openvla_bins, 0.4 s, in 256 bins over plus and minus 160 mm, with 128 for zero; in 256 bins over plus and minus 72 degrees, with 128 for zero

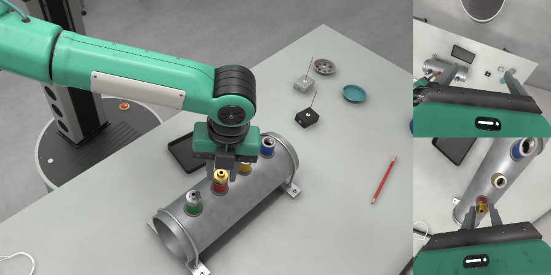R 28 69 733, -4 63 78, 100 8 0, 32. L 21 -407 759, -4 63 78, 63 -59 51, 110. Camera 789, 4 -63 -78

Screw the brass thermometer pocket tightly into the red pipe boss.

128 128 128 128 130 131 47 128 128 128 128 128 128 255
